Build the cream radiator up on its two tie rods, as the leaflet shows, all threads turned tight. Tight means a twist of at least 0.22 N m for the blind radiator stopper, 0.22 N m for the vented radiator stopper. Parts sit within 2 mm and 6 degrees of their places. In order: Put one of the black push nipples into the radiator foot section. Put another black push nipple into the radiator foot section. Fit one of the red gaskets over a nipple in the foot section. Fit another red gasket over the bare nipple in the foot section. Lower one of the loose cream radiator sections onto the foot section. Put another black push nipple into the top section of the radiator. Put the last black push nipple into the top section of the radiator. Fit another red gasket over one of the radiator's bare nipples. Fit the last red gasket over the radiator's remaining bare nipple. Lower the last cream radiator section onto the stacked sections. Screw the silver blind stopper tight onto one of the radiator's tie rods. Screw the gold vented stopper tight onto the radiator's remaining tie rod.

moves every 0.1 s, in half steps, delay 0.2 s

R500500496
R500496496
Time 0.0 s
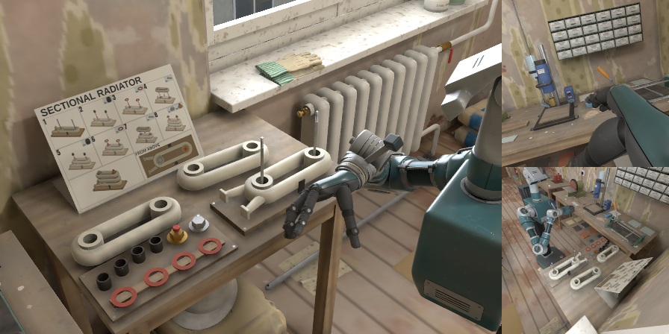C536 R530662419492550414408462487096t515488623i521606624m504606625r487607622l472604602e580705520

R500486496e502486500
R500472498e504470502
R500460496e502460502
R502450496e496452502
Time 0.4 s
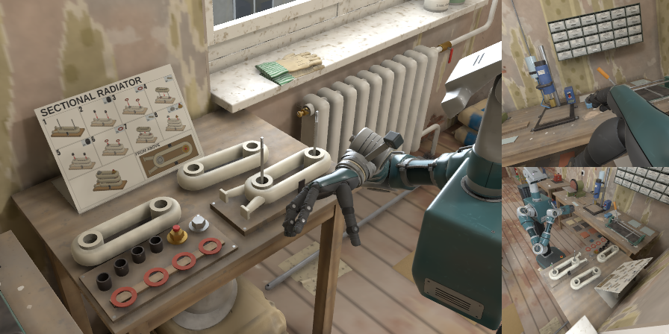C536 R530660419492549413408462487096t515488623i521606624m504606625r487607622l472604602e580704520

R500448496e496452502
R500452498e498454502
R500460498e502460500
R500462496e502462500
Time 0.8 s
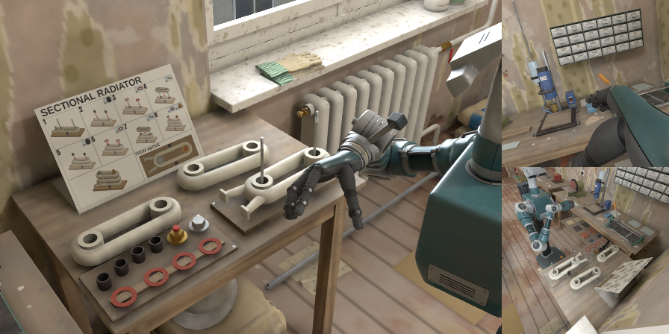C536 R530650419492550414408462487096t515488623i521606624m504606625r487607622l472604602e579694521

R500460496e502460500
R500460496e502460500
R500460496e504460500
R500458496e504458500
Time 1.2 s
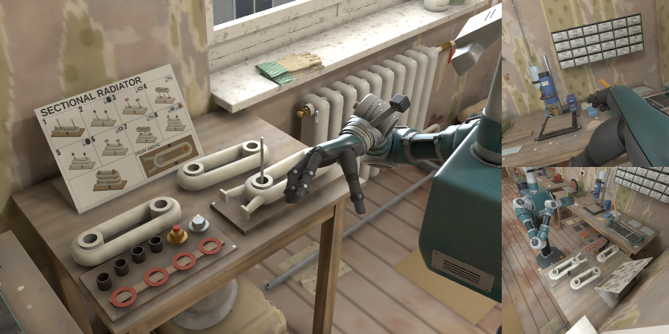C536 R530641419492550414408462487096t515488623i521606624m504606625r487607622l472604602e579685521

R500456496e502456500
R500458498e504458502
R500466498e508464501
R500478496e510476501
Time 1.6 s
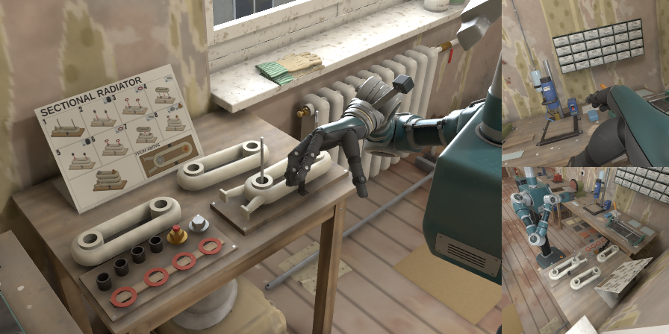C536 R530632419492550414408462487096t515488623i521606624m504606625r487607622l472604602e579676520

Re508490499
hold
hold
hold
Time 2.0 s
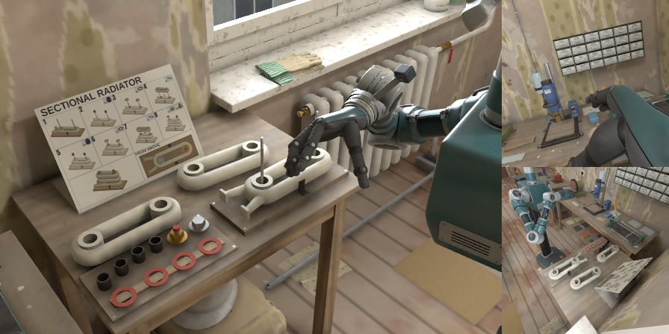C536 R530628419492549413408462487096t515488623i521606624m504606625r487607622l472604602e581671520

B501504498
B505515492
B510528484
B515541477
B519551472
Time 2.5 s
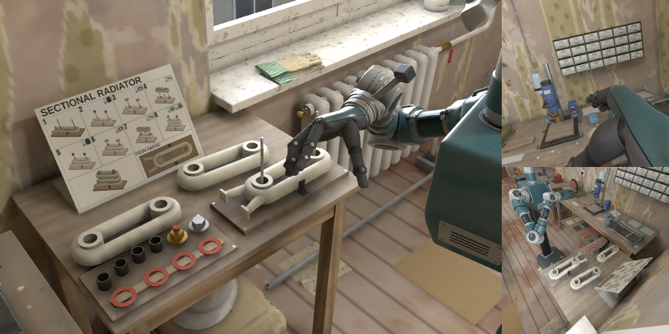C536 R529628419491549413408462488096t515488623i521606624m504606625r487607622l472604602e579671519

B521557468
B522559466
B521558467
B520554469
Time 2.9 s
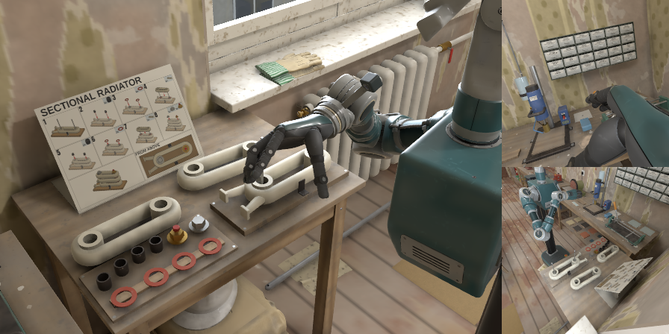C536 R510628414484550415407463495096t515488623i521606624m504606625r487607622l472604602e569671510

B518547473
B514538478
B509526485
B504512493
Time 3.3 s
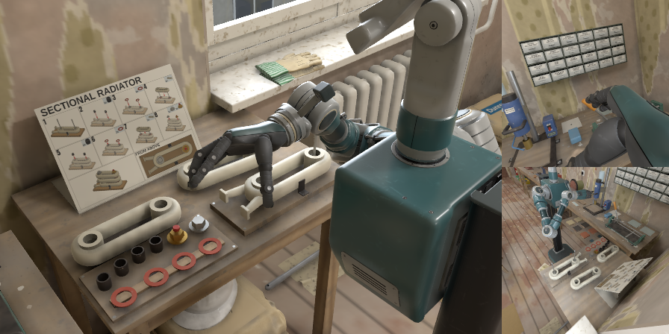C536 R488628410476550416407462504096t515488623i521606624m504606625r487607622l472604602e557671501

hold
hold
hold
hold
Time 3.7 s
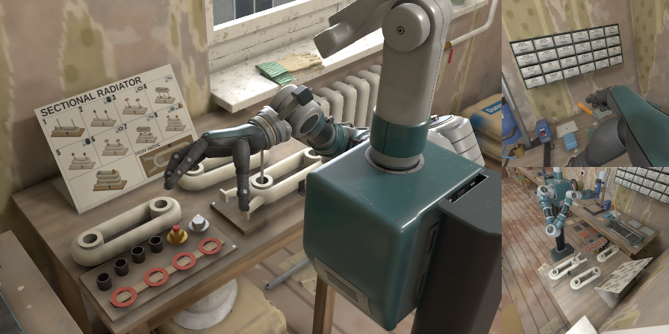C536 R482628409474550417408462506096t515488623i521606624m504606625r487607622l472604602e552671498

hold
hold
hold
hold
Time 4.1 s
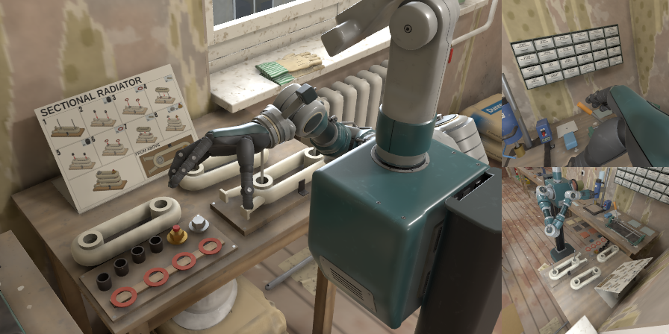C536 R482628410474549417408462506096t515488623i521606624m504606625r487607622l472604602e553671498

hold
Rm500497500
Ri498500500m500480498r500487501l500497502
Ri496500500m501453483r500460494l502476507
Ri495500500m502444459r502439468l506444494
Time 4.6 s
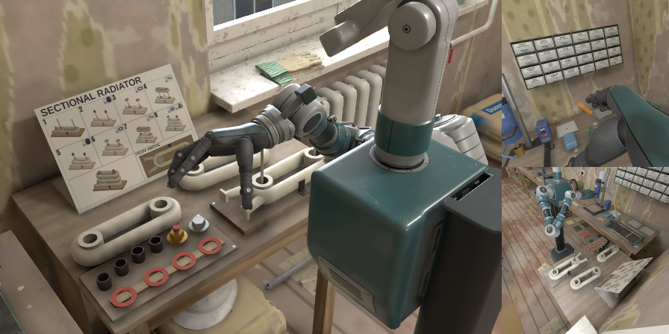C536 R482628410474549417408462506096t515488623i521606624m504606625r487607622l472604602e553671498

Rm502461454r503450451l507439465
Ri498500500m501485468r502476457l504463454
Rr501495478l501491465
Rm500500496l500500488
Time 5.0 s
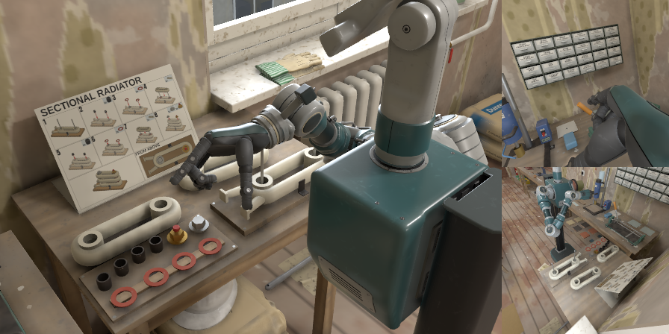C536 R482628410474549417408462506072t515488623i516605624m506546588r489544592l477548596e553671498

Rt500501500i500499500r500500494l501501495
R498490498t500506501i500493501
R494476500t500511501i500489501
R483486507502506496500t500515501i500486501
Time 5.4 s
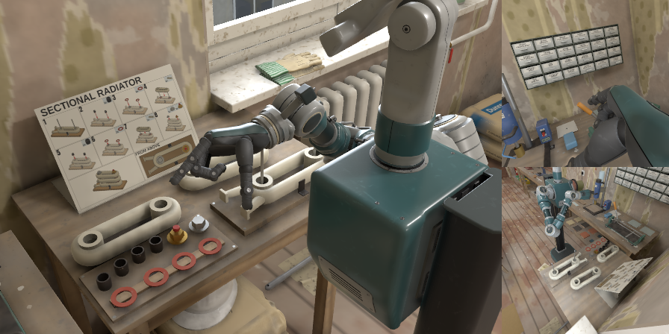C536 R482628410474549417408462506071t515488623i516605624m506544575r490540569l479538562e553671498

R469512518503516490500t500513500i500486500
R456542527505522486500t500512500i500488500
R450566532505526486500t500507500i500493500
R445578534505528484500t500502500i500499500
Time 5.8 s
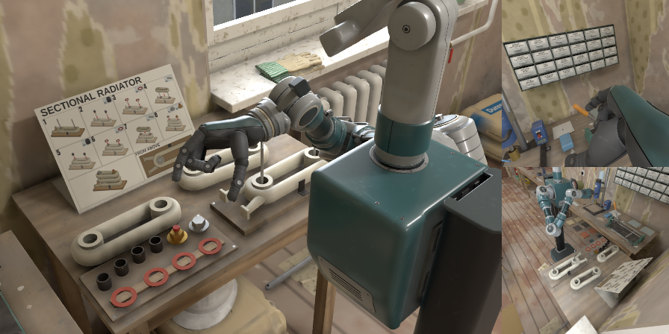C536 R479627412472551419407465511048t515503624i516589625m506544574r490540566l479539560e550668499

R443582534505528484500t500504500i500496500
R441582536507526484500t501516499i501484499m500500498r500501498l500500498
R443582536507526484500t499502500i499499500m500499500r500501500l500500499
R443580536507528484500t499498500i499504500l500500501
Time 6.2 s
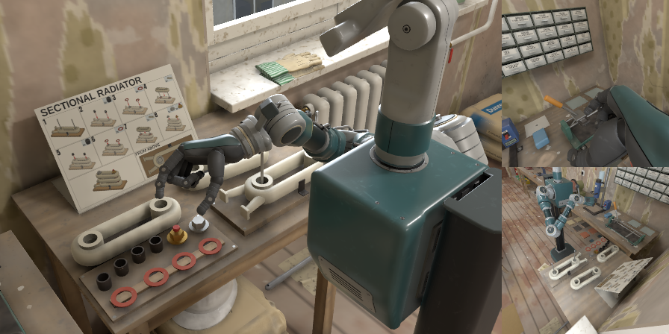C536 R467642420463558427407475527038t515510624i516582625m506544574r490540566l479539560e552673496

R443578534505528484500m500500501r500500501l500500501
R443580534505528484500
R441578536507528484500
R441578538507528484500e478512478
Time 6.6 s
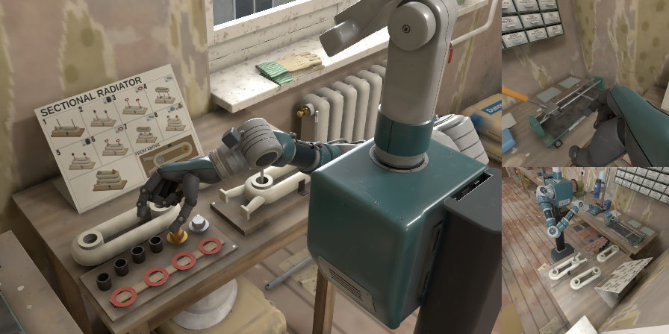C536 R454660429457565438412484544033t515513624i515580625m506543574r490541566l479539560e551679492

R439576536507526484500e476508478
R439578538507526484500e472508474
R439576538505528484500e466508469
R439576538505528484500e462508467
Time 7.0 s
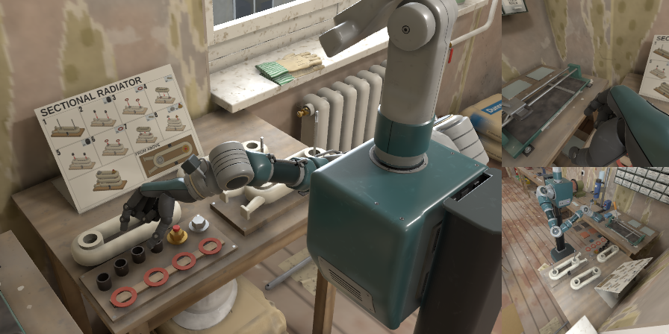C536 R442677437454573450421491560034t515512624i515581625m506544574r490540566l478539560e547682487

R439576536507528486500e458504465
R439576538507528484500e455500463
R437574538507528484500e448488466
R441570534505526486500e443470482
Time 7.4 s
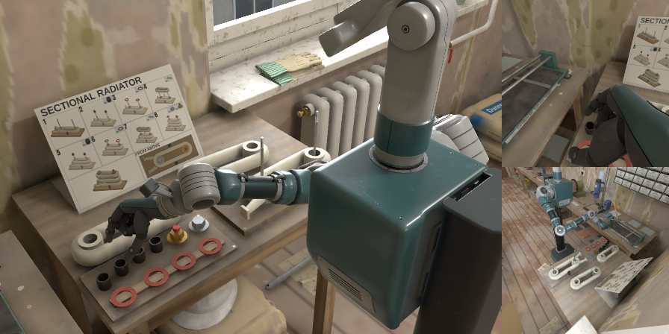C536 R428694446454580462433497574034t515512624i515581625m506544574r490540566l478539560e539683480

R448562530505522488500e444456492
R458548527505518490500e450454494
R471532518505514492500e460462493
R485518509502508496500e476476496
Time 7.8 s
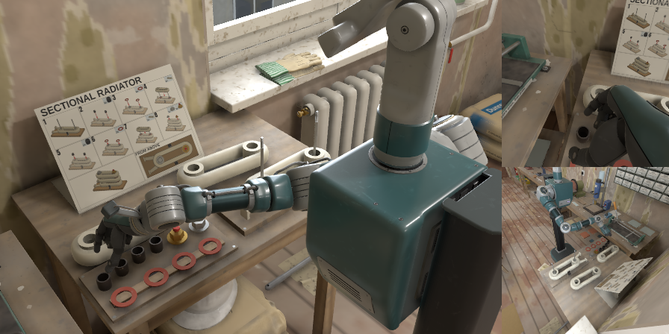C536 R416709454457586473447500585034t515512624i515581625m506544574r490540566l478539560e528678475

hold
hold
R502498498
hold
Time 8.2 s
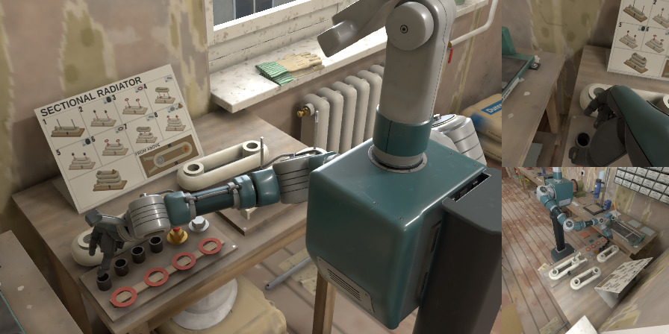C536 R412714457458588478453500588034t515512624i515581625m506544574r490540566l478539560e523673474

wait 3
R502498498
hold
hold
R502512500e498492506
R502526504e495486510
R501542510e495482512
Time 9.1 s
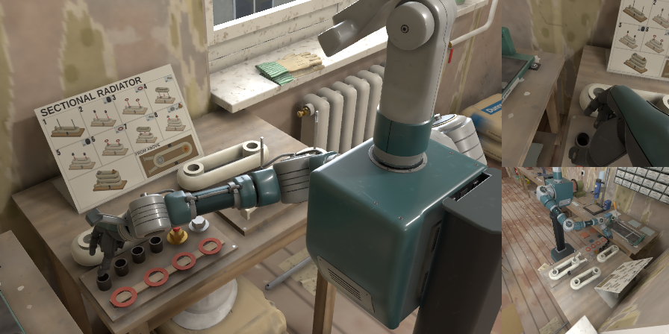C536 R412714457458588478453500588034t515512624i515581625m506544574r490540566l478539560e523673474

R501550512e496492504
R501548508e498504496
R502540504
R502534500
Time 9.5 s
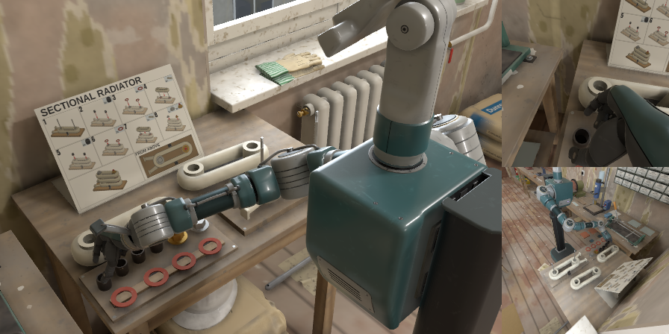C536 R412723460458588478453500588034t515512624i515581625m506544574r490540566l478539560e522670476

R502528500
R502514498
hold
hold
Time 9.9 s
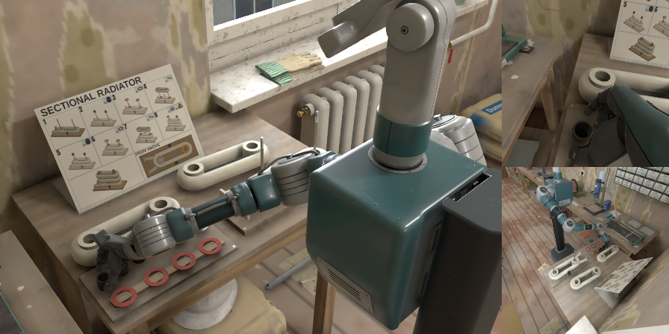C536 R412730460458588478453500588034t515512624i515581625m506544574r490540566l478539560e523673474

hold
Rt500506500i500495500
hold
Ri500495500
Rt500504500i500495500
Rt500504500i500495500
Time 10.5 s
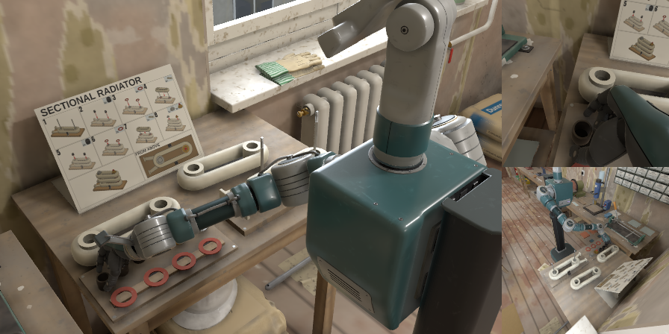C536 R412730460458588478453500588029t515516624i515577625m506544574r490540566l478539560e523673474

Ri500495500
Rt500504500i500495500
Rt500504500i500495500
Rt500504500i500495500
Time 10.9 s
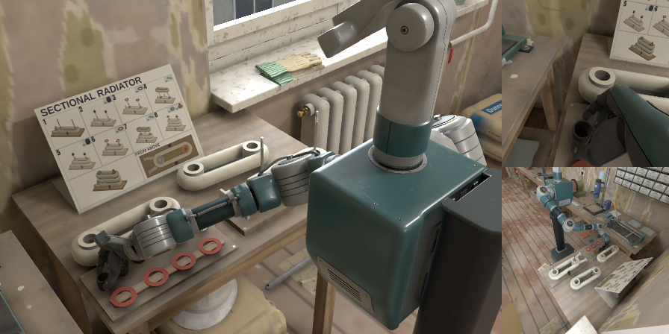C536 R412730460458588478453500588022t515521624i515572625m506544574r490540566l478539560e523673474

Rt500501500i500495500
Rt500503499i500496499
Rt501509498i501492498m500500497r500500498l501500498
Rt502515496i502487496r500500497
Rm500500497l501500497
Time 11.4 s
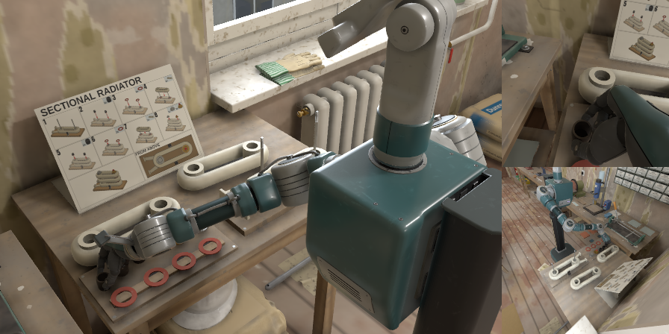C536 R412730460458588478453500588017t515524624i515567625m506544573r490540565l479539559e523673474

R502490498t501515497i502486497m500500497r500500497
R504474500m500500497r500500497l501500497
R511454509500502500500m500500497
R527438520i501486496m500500497r500500497l500500498e521480542
R548434536500506500500m500500497l500500498e538478559
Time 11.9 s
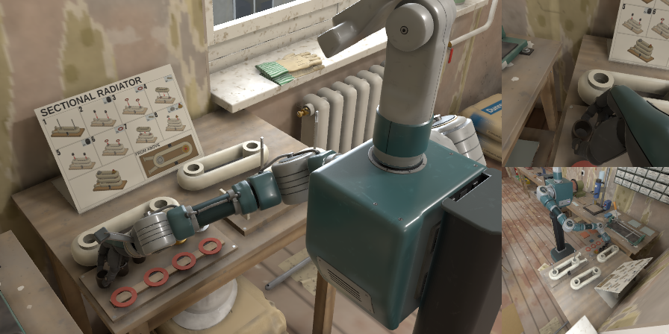C536 R413727460458588478453500588015t515525624i516567626m506544569r490540561l479539555e523672475

R568444551500508500500e557482568
R580454562500508500500m500500497r500501497l500501498e569488567
R586458564500508500500e576488564
R586458564500510500500e578486558
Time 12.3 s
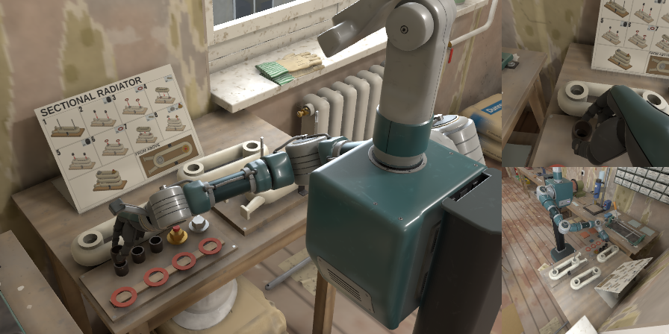C536 R423715469457588480457500590016t515525624i515567625m506544566r490540559l479539553e531669486

R584460564500510500500m500501499r500501499l500501499e578482554
R584460564500510500500e579480548
R584460562500510498500e581478544
R584460562500508498500r499501499l500501500e581476538
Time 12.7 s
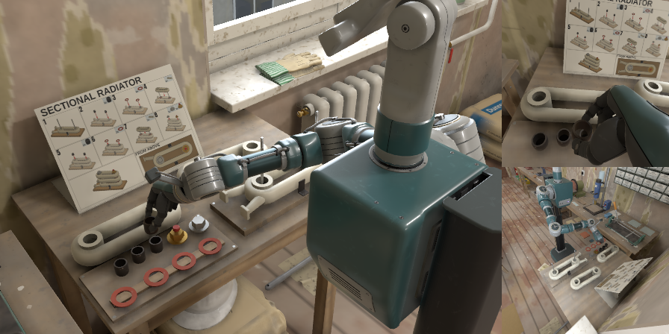C536 R441706483455588483464500593016t515525624i515567625m506544563r490541557l478541551e547666499

R582460562500508500500e584474532
R582458564500510500500e586470528
R582458562500510500500e585468522
R582460562500508500500e587464518
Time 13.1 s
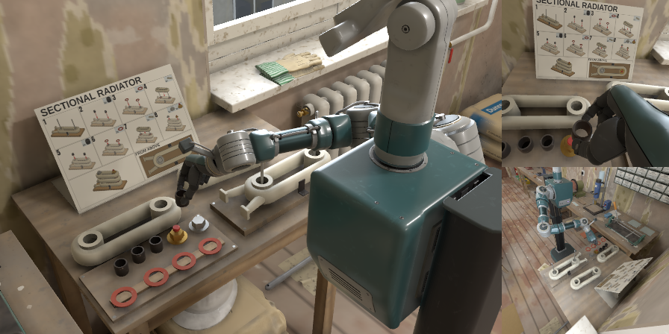C536 R459698498454588486470500595016t515525624i515567625m506545563r490542556l478542551e565661507

R582460562500508498500
R582458562500510498500
R582458560500510500500
R582460560500508500500
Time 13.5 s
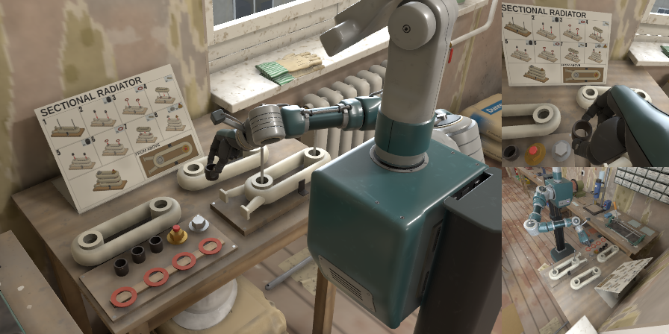C536 R476689512454588489477500597016t515525624i515567625m506545563r490542556l478542551e583654512

R582460562500508500500e587460490
R578460560502510500500e579458488
R572462555502510500500
R559470544500506500500
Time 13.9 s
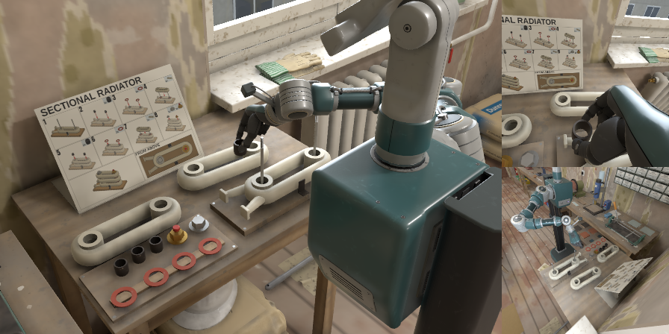C536 R493681526453588492483500599016t515525624i515567625m506545563r490542556l478542551e601646511

R544478531500504498500
R525486516
R510492505500502500500
hold
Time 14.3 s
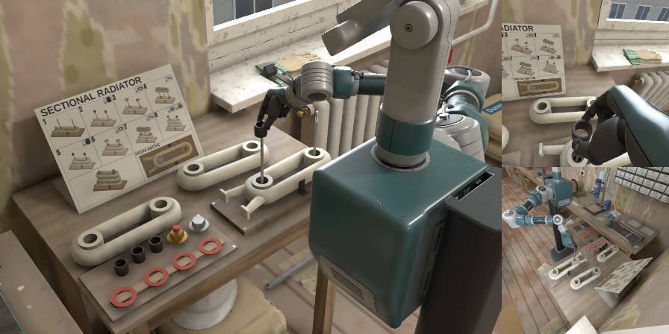C536 R505675535453588494488500599016t515525624i515567625m506545563r490542556l478542551e613640508

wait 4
R498500496
hold
hold
hold
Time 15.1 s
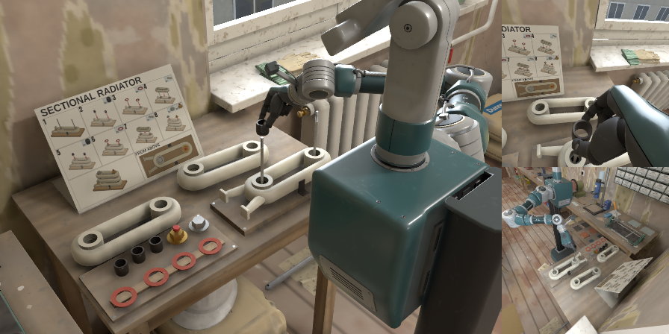C536 R505675535453588494488500599016t515525624i515567625m506545563r490542556l478542551e614640508

R500514496
R500534498
R500560498
R498578498
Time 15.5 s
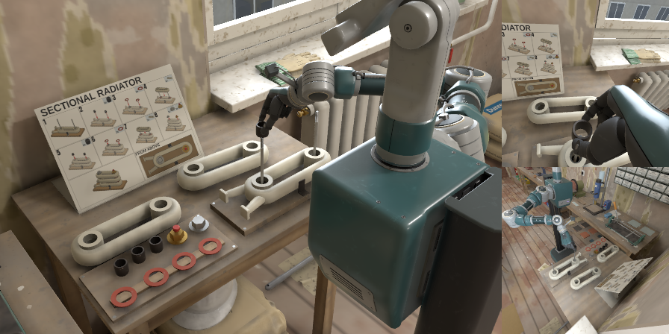C536 R505677535453588494488500599016t515525624i515567625m506545563r490542556l478542551e614640507

R498592498e500528494
R498596498e494526496
R500590498
R500578498
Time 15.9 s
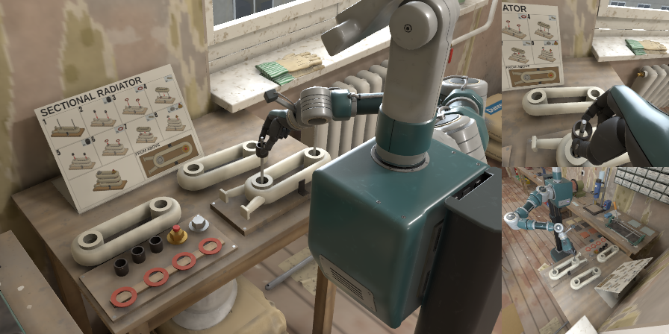C536 R505695536453588494488500599016t515525624i515567625m506545563r490542556l478542551e614645506

R500560496
R500542496
R500520498
hold
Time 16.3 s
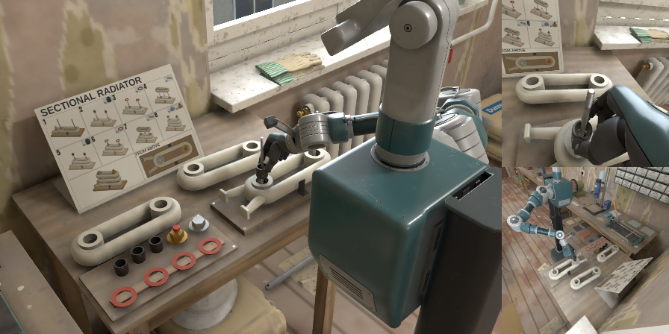C536 R505710535453588494488500599016t515525624i515567625m506545563r490542556l478542551e613651505

Rt500514497r500501500
hold
hold
R500498496
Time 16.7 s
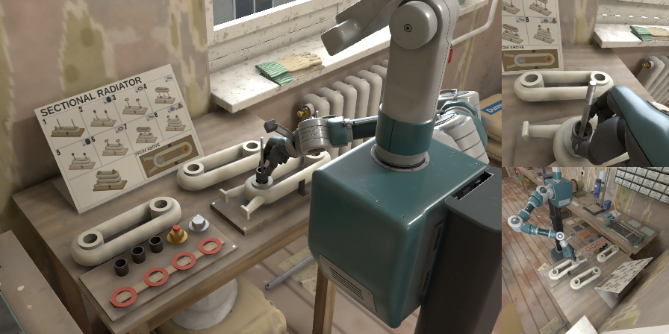C536 R505712536452588494488500599016t514524624i515567625m506545563r490543556l478542551e612653505

R500502496
R500508498
R500512498
R500512498
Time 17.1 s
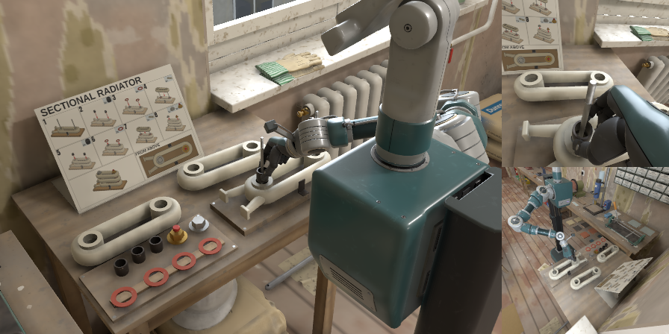C536 R505712535452588494488500599016t513524624i515567625m506545563r490543556l478542551e612653505

R500512496
R500514496
R500512498
hold
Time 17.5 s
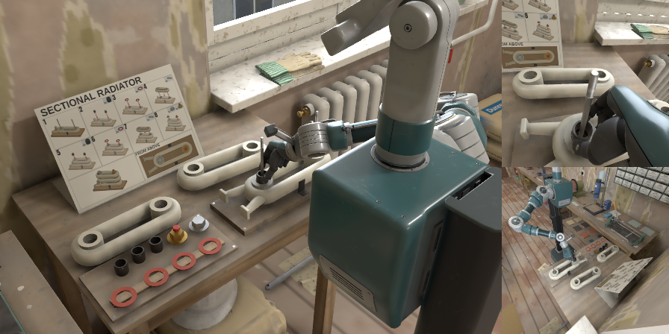C536 R505715535452588494488500599016t514524624i515567625m506545563r490543556l478542551e612654505

hold
hold
hold
Rt502511497i502490497
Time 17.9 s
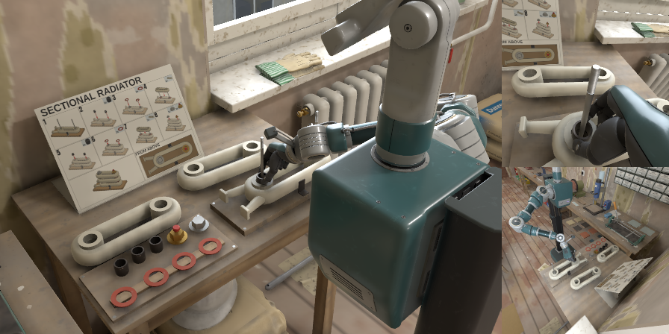C536 R505717536452588494488500599016t514524624i515567625m506545563r490543556l478542551e612655505

R500496498t501504499i501496499
Rt500499500i500501500
R498492496t500499500
R498482496t500498500i500502500
R500466496t500498500i500502500
R500440498t500495500i500506500m500499502r500499502l500499501
